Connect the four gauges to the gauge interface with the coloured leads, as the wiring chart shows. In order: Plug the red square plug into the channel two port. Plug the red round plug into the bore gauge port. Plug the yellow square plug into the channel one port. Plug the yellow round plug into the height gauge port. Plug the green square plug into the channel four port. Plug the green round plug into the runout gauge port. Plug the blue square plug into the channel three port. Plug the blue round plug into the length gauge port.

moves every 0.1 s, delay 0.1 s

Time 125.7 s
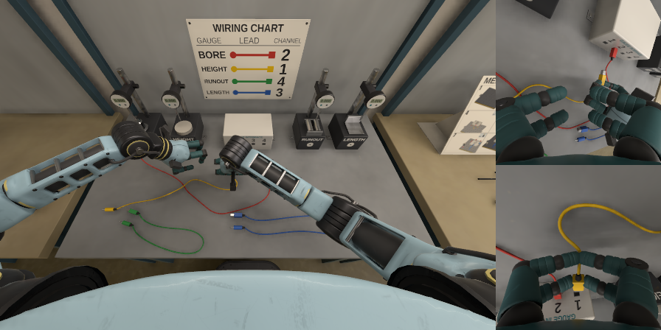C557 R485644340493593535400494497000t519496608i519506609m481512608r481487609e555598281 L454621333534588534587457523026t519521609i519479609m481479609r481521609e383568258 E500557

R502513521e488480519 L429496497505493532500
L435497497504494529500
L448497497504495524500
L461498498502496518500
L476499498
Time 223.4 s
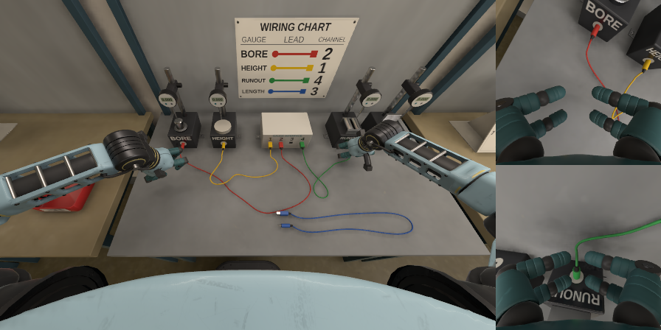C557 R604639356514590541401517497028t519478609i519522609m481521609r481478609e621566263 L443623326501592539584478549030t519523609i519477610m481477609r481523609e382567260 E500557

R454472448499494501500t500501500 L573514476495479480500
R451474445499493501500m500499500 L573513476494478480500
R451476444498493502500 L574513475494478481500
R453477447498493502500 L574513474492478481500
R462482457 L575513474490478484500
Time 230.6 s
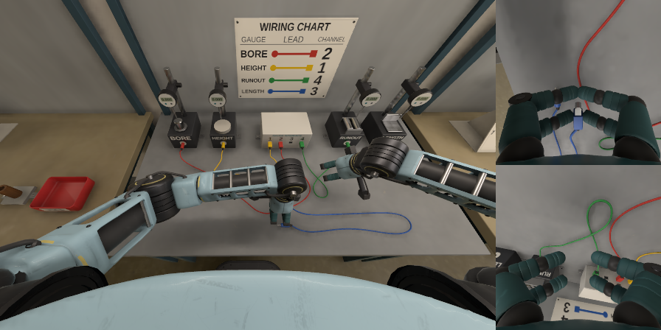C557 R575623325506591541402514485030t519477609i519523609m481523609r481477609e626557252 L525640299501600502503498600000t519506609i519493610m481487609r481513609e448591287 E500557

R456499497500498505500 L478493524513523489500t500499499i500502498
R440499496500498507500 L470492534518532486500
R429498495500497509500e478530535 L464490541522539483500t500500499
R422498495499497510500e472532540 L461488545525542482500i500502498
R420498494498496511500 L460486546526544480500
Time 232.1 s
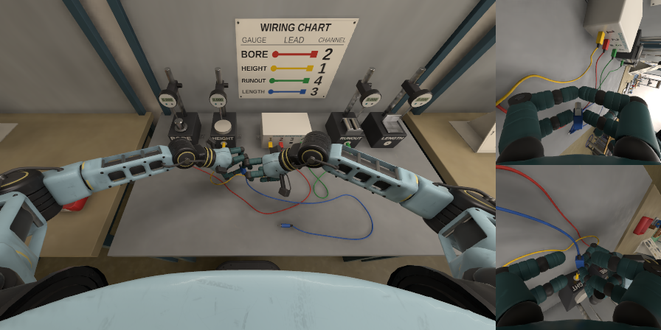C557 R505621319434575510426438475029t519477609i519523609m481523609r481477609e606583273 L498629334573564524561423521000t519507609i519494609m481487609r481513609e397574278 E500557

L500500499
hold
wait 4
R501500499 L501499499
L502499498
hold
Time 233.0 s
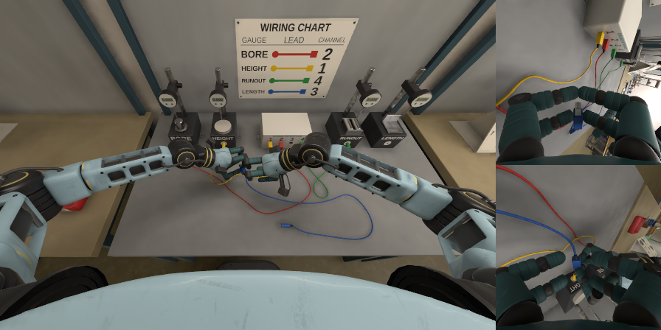C557 R504621319433573510427436476029t519477609i519523609m481523609r481477609e606583273 L498629334573564525560423521000t519507609i519494609m481487609r481513609e397574278 E500557

hold
hold
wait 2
R496505500503500502500t500501500i500499500m500499500r500501500
R492512501505499503500i500497499m500497499r500503499
R487520501507499504500t500500501i500499500m500499500r500501500
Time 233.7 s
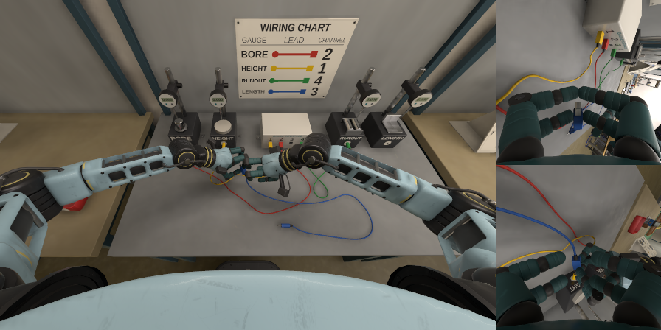C557 R503623320432572511428436474028t519478609i519522609m481522609r481478609e606584272 L498629334573564524560423521000t519507609i519494609m481487609r481513609e397574278 E500557

R483524502508499504500t500505500i500495500m500495500r500505500
R483522502t500505500i500495500r500505500
R484517502t500505500m500495500r500505500
R490510501502500500500t500505500i500495500m500495500r500505500
Rt500505500i500495500m500495500r500505500
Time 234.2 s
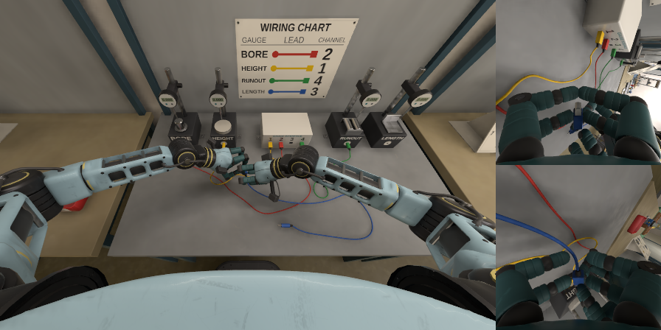C557 R497631321429569515431435469016t519484609i519516609m481516609r481484609e601589272 L498629334573564525560423521000t519507609i519494609m481487609r481513609e397574278 E500557

Rt500505500i500495500m500495500r500505500 Li500501498
Rt500505500i500495500m500501500r500499500
Rt500505500i500495500
Rt500505500i500495500r500499499
Rt500505500i500495500
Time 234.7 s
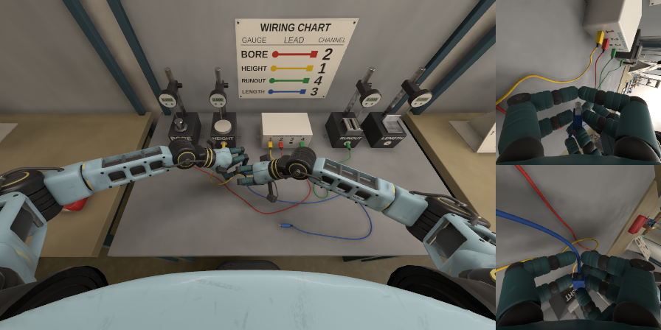C557 R497631321429569515430435468002t519491609i519509609m481516609r481484609e601589272 L498629334573564524560423521000t519507608i519493608m481487609r481513609e397574278 E500557

R500500499t500505500i500495500
Rt500501499i500499499
Rt500507494i500490492m500490494r500510494 Li500502499
Rt500512489i500483484m500482487r500518487
Rt500515486i500479479m500479482r500521482
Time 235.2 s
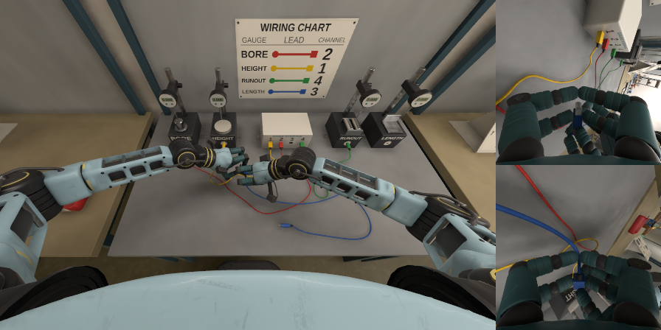C557 R497631321429569515430436468000t519493609i519508609m481514608r481487608e601589272 L498629334573564524560423521000t519507608i519493608m481487609r481513609e397574278 E500557

Rr500519483
Ri500481482
Rt500512489
Lt500501500i500500499m500502499r500499499
Lt500506500i500495500m500499499r500501499
Lt500511501i500489501m500497500r500503500
Lt500511501i500488501m500496500r500504500
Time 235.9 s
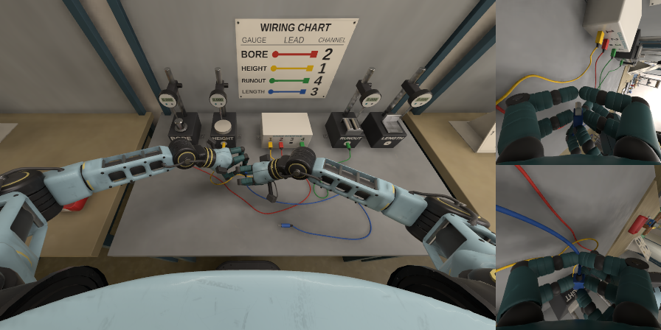C557 R497631321429569515430435468000t519495607i519506607m481513608r481488608e601589272 L498629334573564525560423521006t519512609i519489609m481486609r481514609e397574278 E500557

Li500492500
Lt500503500i500496500
L497497499t500504500i500495500m500495500r500505500
L492493499i500496500m500496500
R502500500501500499500 L481486498501500501500i500497500
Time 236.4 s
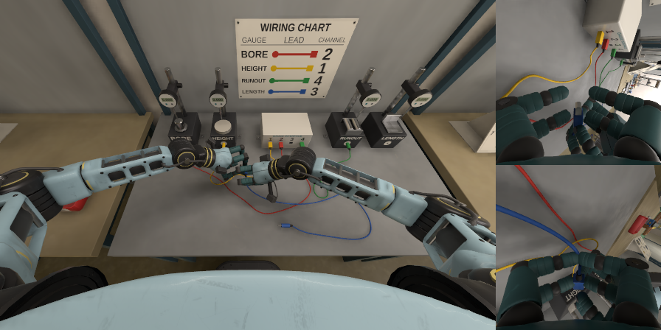C557 R497631321429569515430435468000t519495607i519506607m481513608r481488608e601589272 L498629334573564524560423521024t519520609i519480609m481481609r481519609e397574278 E500557

R506501502501502496500 L468478498501500502500i500499500
R515503505502504490500 L454476497501499507500
R526506509504507482500 L442480497501497514500t500499500i500501500
R540508515506511474500 L433486496502496522500
R553510521508515468500 L428492496503495527500
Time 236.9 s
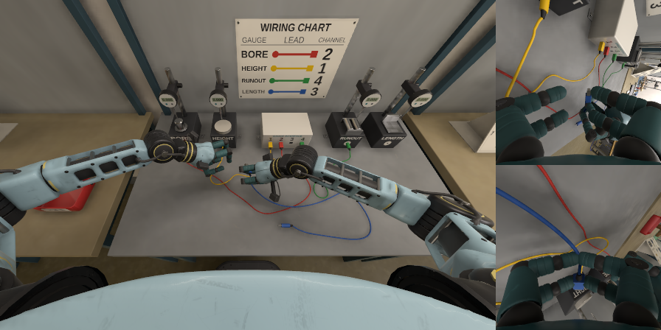C557 R504633324442579522419449471000t519495607i519505607m481513608r481488608e602588273 L479621333564572528569431522027t519521609i519479609m481479609r481521609e387565270 E500557

R562512525509517465500m500481483e503489509 L425495497503494531500
R567513528509518466500e503489509 L424497497504494532500
R570513528507517471500 L422498497504493533500
R571513528505516477500 L422498497504493533500
R566515529503514484500 L426497497504493532500
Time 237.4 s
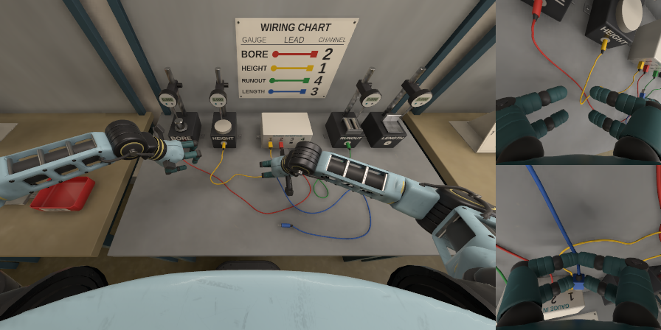C557 R531639335485591539401489488000t519495607i519505607m481513608r481488608e605583275 L448620332527589536589463525026t519521609i519479609m481479609r481521609e380556259 E500557

R556520532502511489500 L432497497504494530500
R541521531501508493500i500483484 L444498497503495525500
R524520526 L458498498503496519500
R512514518 L473499498502497512500
R505508510 L485499498501498507500
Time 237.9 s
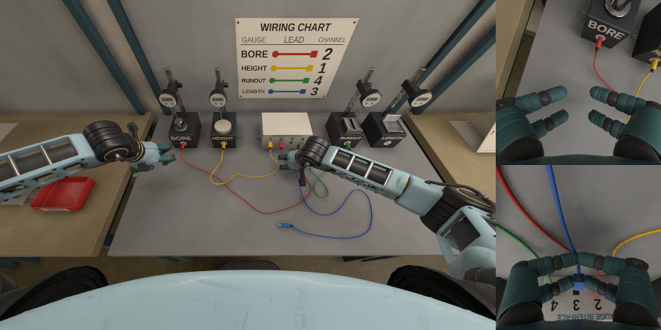C557 R546646347498591541400499498000t519495607i519505607m481513608r481488608e605583275 L426620332496591541595491530026t519521609i519479609m481479609r481521609e377554254 E500557

hold
R501501500
hold
hold
hold
R500499506500500499500
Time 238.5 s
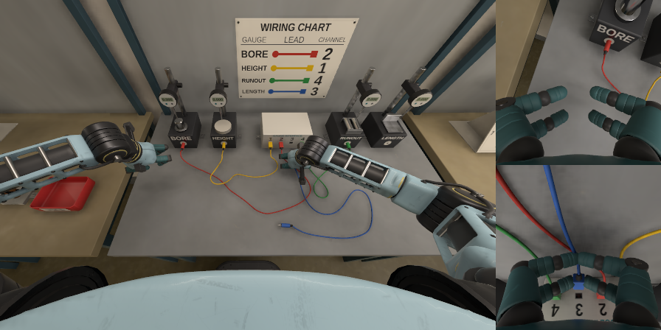C557 R547647348499591541400499499000t519495607i519505607m481513608r481488608e604583275 L424619331493591541595494531026t519521609i519479609m481479609r481521609e377554254 E500557

R501498514499499499500
R501496524498499499500
R501496529497498499500
R500496527
R500497521e488495514
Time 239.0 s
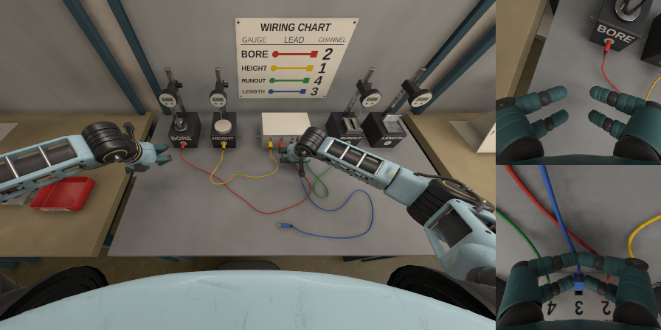C557 R547647357499592538400500497000t519495607i519505607m481513608r481488608e599583280 L424619331492591541595494531026t519521609i519479609m481479609r481521609e377554254 E500557

R500498512
hold
hold
hold
hold
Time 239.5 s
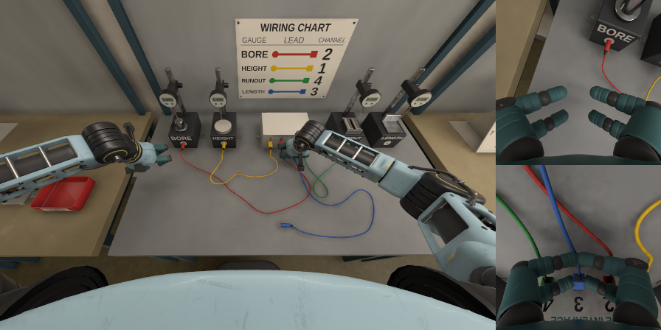C557 R547646360499592538400501497000t519495607i519505607m481513608r481488608e598582283 L424620332493591541595494531026t519521609i519479609m481479609r481521609e377554254 E500557

R501500505
R501500509
R501499511
R501499511
R501499510
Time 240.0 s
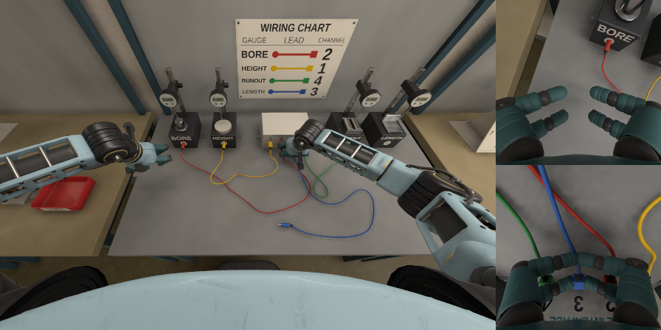C557 R547646362499592538400501496000t519495607i519505607m481513608r481488607e597582284 L424619332493591541595494531026t519521609i519479609m481479609r481521609e377554255 E500557

hold
R501500502
R501500499
R501500497
R501500496
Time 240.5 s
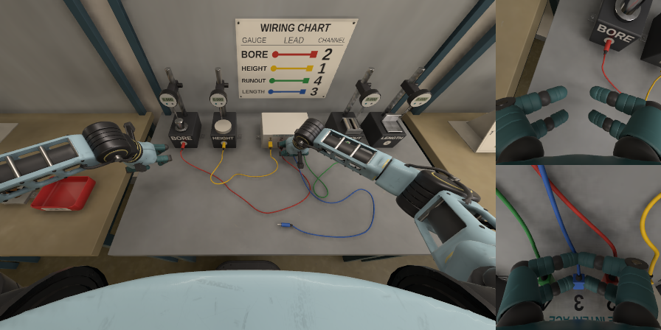C557 R547646362499592539400501496000t519495608i519505607m481513608r481488607e596582284 L424620332493591541595494531026t519521609i519479609m481479609r481521609e377554254 E500557

hold
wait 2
Rt500512490m500481484r500518484
Rt500506494i500489490m500486489r500514490
Rt500495499i500502498m500496497r500503497
Rt500488501i500512502m500504501r500495501
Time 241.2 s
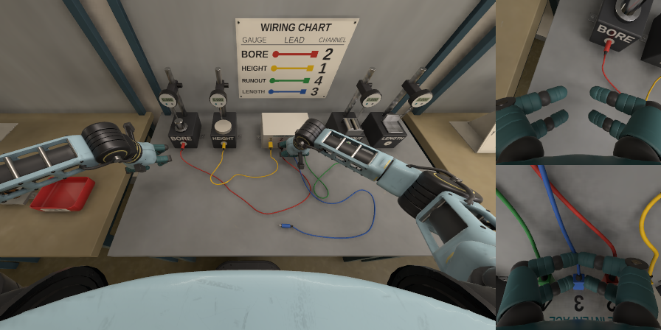C557 R547646361499592538400501497000t519494607i519505606m481514608r481487608e597582283 L424620331493591541595494531026t519521609i519479609m481479609r481521609e377554253 E500557

Rt500487502i500514503m500505501r500494501
Rt500488502i500513502m500505501r500494501
Rt500495501i500506501m500504501r500495501
Rt500499500i500502500m500504501r500495502
R500499499t500502500i500499500
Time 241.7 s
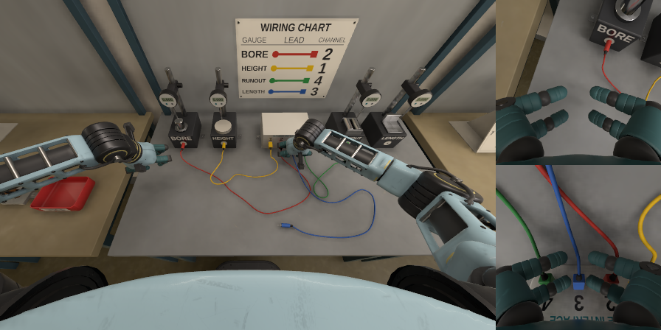C557 R547646361499592538400501497023t519480609i519519609m481518609r481482608e597582283 L424620331493591541595494531026t519521609i519479609m481479609r481521609e377554254 E500557

R500493496
R500485491t500497500i500503500m500506501r500493501
R501472481502500501500i500504500m500504500r500495500
R501462469503500502500m500502500r500498500
R501459454503500503500r500501499
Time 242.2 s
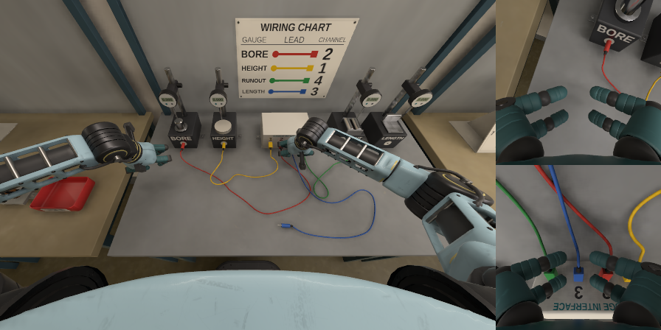C557 R547639356499592540400500497028t519478609i519522609m481523609r481476610e602580280 L424620331493591541595494531026t519521609i519479609m481479609r481521609e377554253 E500557

R500462442502499503500
R500467434
R500471434500499502500r500501500e530483473
R500477445
R500484459
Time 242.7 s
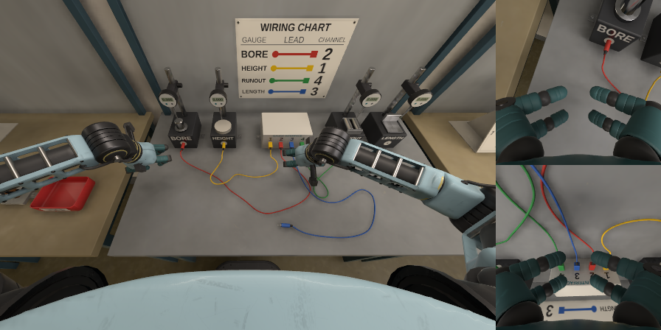C557 R547626333495590543400497496029t519478609i519523609m481523609r481477609e615574270 L424619331493591541595494531026t519521609i519479609m481479609r481521609e377554254 E500557

R500491476499500501500
R500496488
hold
hold
hold
B500499500
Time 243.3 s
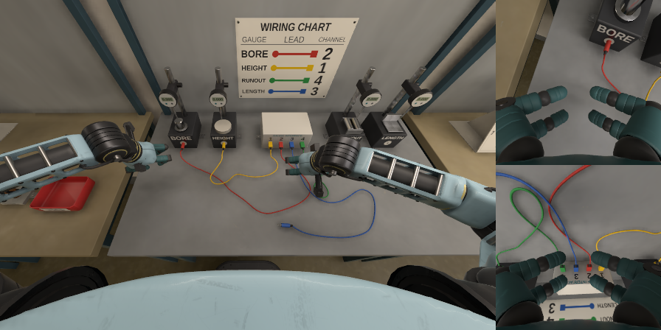C557 R547623328494591542400496496029t519478609i519523609m481523609r481477609e617572267 L424619331493591541595494531026t519521609i519479609m481479609r481521609e377554254 E500557

B500492500
B500479500
R504500499 B500465499
B499453499
B499446499
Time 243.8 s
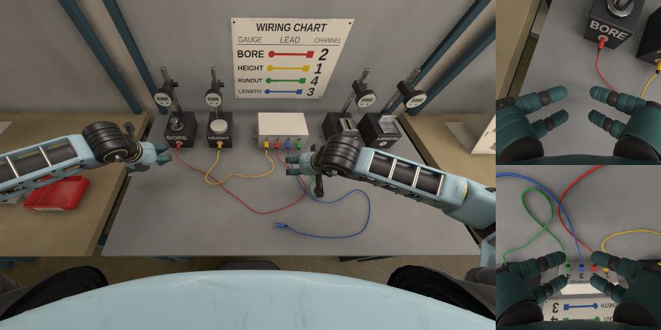C557 R548623328495591542400496496029t519478609i519523609m481523609r481477609e623572266 L425620331493591541595493531026t519521609i519479609m481479609r481521609e383554254 E500557

B499445499
B500448499
B500456499
B500468499
B499482499
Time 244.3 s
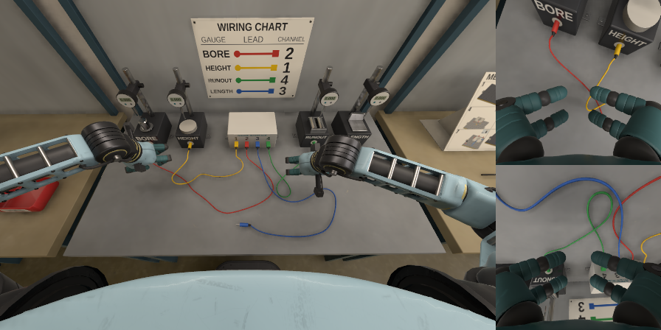C557 R546624328494591542400495496029t519478609i519523609m481523609r481477609e617572267 L423619331492591541595494531026t519521609i519479609m481479609r481521609e377554254 E500557

hold
hold
hold
hold
hold
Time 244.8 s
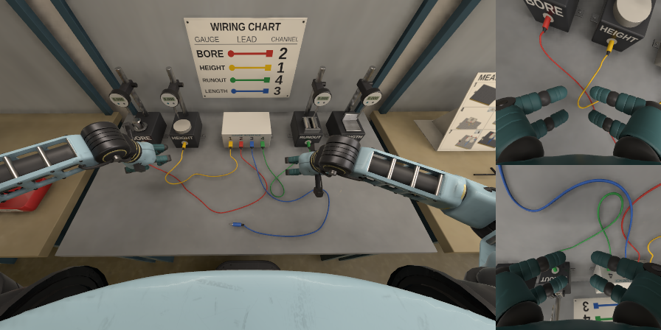C557 R547623328495591542400496496029t519478609i519523609m481523609r481477609e618572267 L424620331493591541595493531026t519521609i519479609m481479609r481521609e378554254 E500557

hold
L501499499
hold
hold
hold
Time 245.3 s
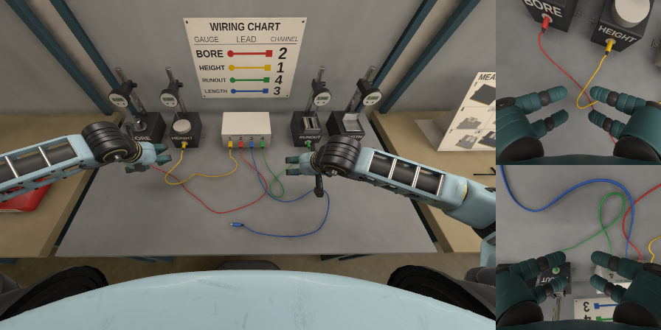C557 R547623328494591542400496496029t519478609i519523609m481523609r481477609e617572267 L424619332492591541595494531026t519521609i519479609m481479609r481521609e377554254 E500557

hold
hold
L505501500500498498500t500502500i500498500m500498500r500502500
L511502500501495496500
L523506501501489492500
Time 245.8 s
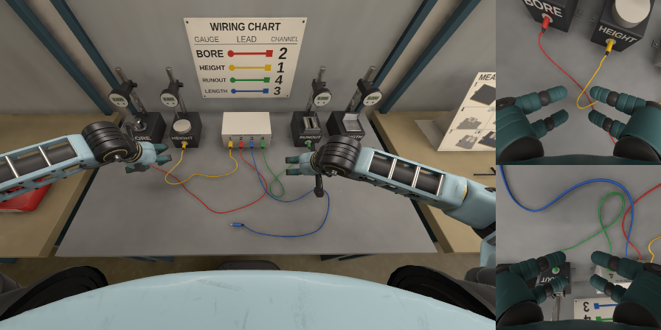C557 R547623328494591542400496496029t519478609i519523609m481523609r481477609e617572267 L425620332493591541594493532027t519522609i519478609m481478609r481522609e377554255 E500557

L535509501501483487500
L549514498501476482500
L559517492500471478500
L565519482499468477500
L567519472497468476500
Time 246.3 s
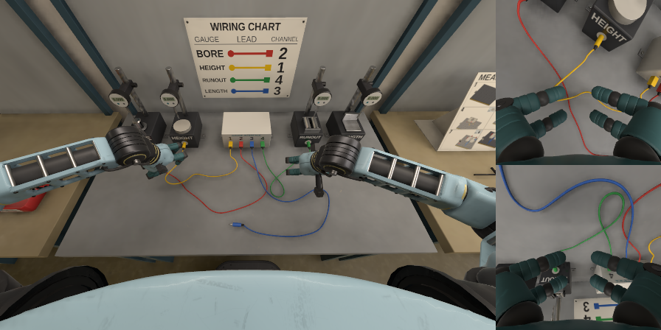C557 R547623327494591542400496496029t519478609i519523609m481523609r481477609e617572267 L441625331500591541578474557030t519523609i519477609m481477609r481523609e382561264 E500557

L565519462494468478500
L562518454490469481500e523529521
L558517447486471486500
L555516441482472491500
L551514437478473497500
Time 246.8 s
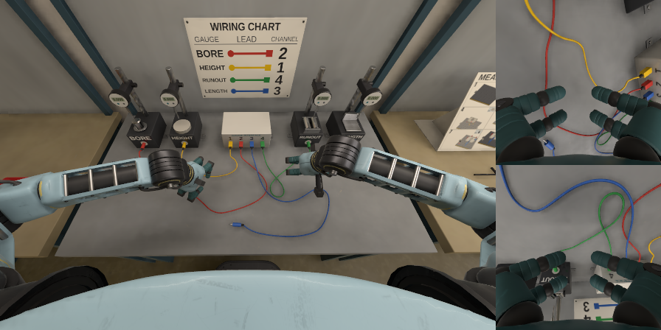C557 R547623327495591542400496496029t519478609i519523609m481523609r481477609e617572267 L467632315509594532538467586030t519523609i519477609m481477609r481523609e392574272 E500557

L548513435476475501500
L541514440477478504500
L534516449480482505500
L522518464486488504500
L512518478492493502500
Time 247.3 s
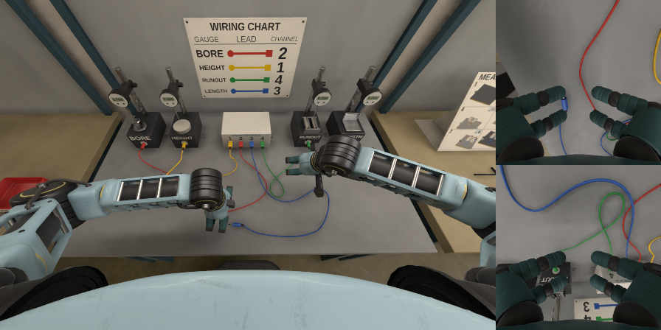C557 R547623327494591542400496496029t519478609i519523609m481523609r481477609e616572267 L484639291501600505508495600030t519523609i519477609m481477609r481523609e408587279 E500557

L505514490
L501508496498499500500
hold
hold
hold
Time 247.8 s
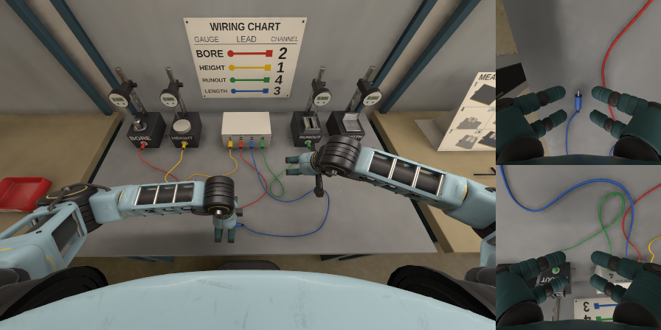C557 R547623328494591542400496496029t519478609i519523609m481523609r481477609e617572267 L486643288500600500504500600030t519523609i519477609m481477609r481523609e410589278 E500557

hold
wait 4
L499507500t500499499i500502499m500502499r500499499
L498515500501501500500t500497498i500505498m500504498r500496498
L498522499t500499499i500501499m500501499r500499499
L498525498t500497499i500504499m500504499r500496499
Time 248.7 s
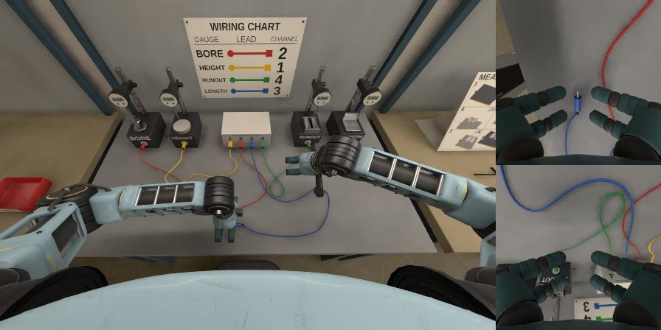C557 R547623327494591542400496496029t519478609i519523609m481523609r481477609e617572267 L486646288500600500504500600026t519521608i519480608m481479608r481521608e410590278 E500557

L499523499t500496501i500504501m500504501r500496501
L499519499
L500512499t500496501i500503501m500503501r500496501
Lt500499499i500502499m500502499r500498499
Lt500497499i500505498m500505498r500495498
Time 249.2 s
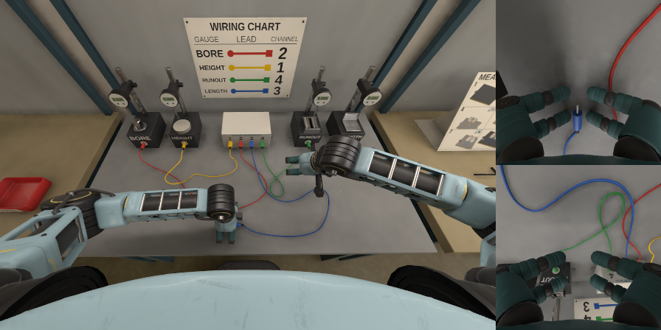C557 R547623328494591542400496496029t519478609i519523609m481523609r481477609e617572267 L486653288500600501505500600016t519516608i519484608m481484608r481517608e410591276 E500557

Lt500496497i500508496m500508496r500493496
Lt500496498r500493497
Lt500496499i500505498
Li500503499m500505499r500495499
hold
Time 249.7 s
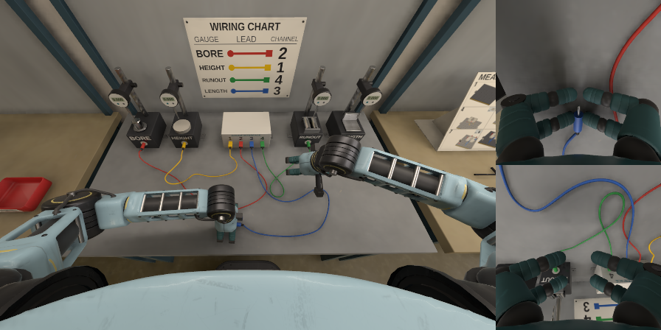C557 R547623328494591542400496496029t519478609i519523609m481523609r481477609e617572267 L486654288500600501505499600004t519512606i519492605m481488606r481512606e410591276 E500557

hold
Lm500504498r500495498
hold
L499501499500500500500
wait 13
L499498499
L499494499
L499488499
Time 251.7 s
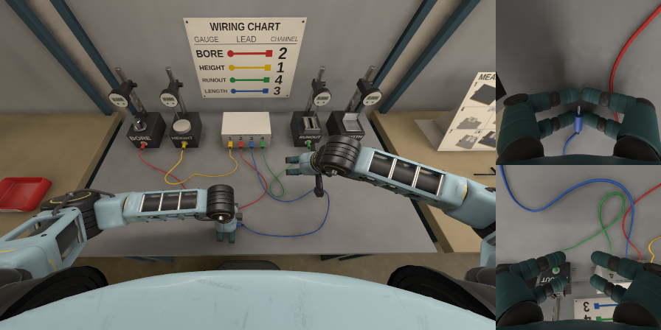C557 R547623328494591542400496496029t519478609i519523609m481523609r481477609e617572267 L486653288500600501505499600001t519510606i519493604m481488607r481512607e410591276 E500557

L500482500500501500500
L501473506503506498500
L502467515507512496500
L505468530514522493500e489478512
R499500499 L507473543520531490500
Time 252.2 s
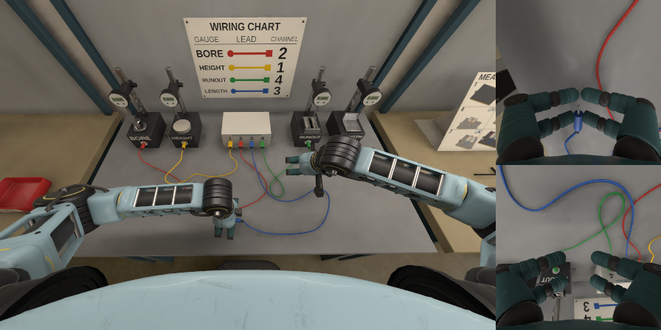C557 R547623328494591542400496496029t519478609i519523609m481523609r481477609e617572267 L486643292504600507516493598001t519510606i519493604m481488607r481512607e408587279 E500557

R494499498500499500500 L510478551523537488500
R487499497500498501500 L511481555524540485500
R473498494499496504500 L512483555523541483500
R460498492497494507500 L513484555523541480500
R446498490494490514500 L513484553522540478500
